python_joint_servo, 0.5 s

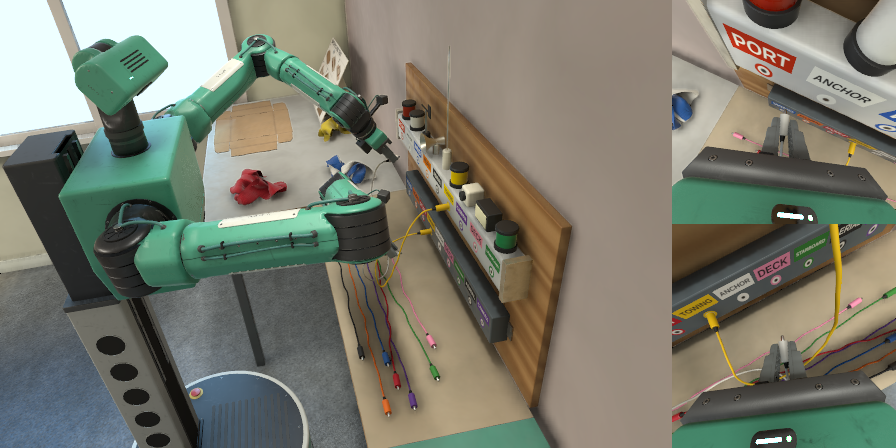R joints 96 14 -111 107 -122 85 -62, 586 -20 127, 54 -19 -82, -32 -95 1, 13. L joints 114 47 -118 111 65 -69 86, 660 271 234, 55 16 -82, 28 -96 0, 13. Torso joints 631. Base. Camera 375 -1021 913, 7 83 -56, 98 -15 -10
right.servo_j([1.681, 0.248, -1.932, 1.874, -2.137, 1.485, -1.084])
right.gripper.move(0.013)
left.servo_j([1.993, 0.821, -2.067, 1.934, 1.139, -1.197, 1.502])
left.gripper.move(0.013)
torso.move(0.631)
base.move(0.000, 0.000, 0.000)

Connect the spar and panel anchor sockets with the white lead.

right.servo_j([1.649, 0.250, -1.962, 1.659, -2.193, 1.168, -1.487])
right.gripper.move(0.000)
left.servo_j([2.060, 0.854, -2.030, 1.950, 1.261, -1.092, 1.190])
left.gripper.move(0.000)
